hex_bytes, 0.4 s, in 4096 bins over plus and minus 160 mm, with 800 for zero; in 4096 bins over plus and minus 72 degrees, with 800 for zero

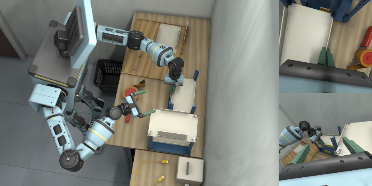R 18 1439 698, 86 26 43, 41 14 -90, 110. L 168 1620 851, -4 94 -34, -99 1 15, 3. Base. Camera 1778, -2 89 46, 100 2 0

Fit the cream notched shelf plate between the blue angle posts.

80080080080080080000B7F580381E7F67FF7FDDB7800800800
